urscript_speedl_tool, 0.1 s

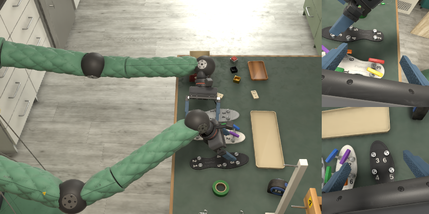R 205 1131 770, 61 79 5, 7 0 -100, 110. L 109 1108 895, -9 59 -80, -99 0 11, 110. Camera 1229, -4 76 65, 100 5 0

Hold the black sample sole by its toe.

speedl(in_tool([0.000, 0.000, 0.000, 0.00, 0.00, 0.00]), a=5) # right
rq_move(0) # right
speedl(in_tool([0.000, 0.000, 0.000, 0.00, 0.00, 0.00]), a=5) # left
rq_move(0) # left
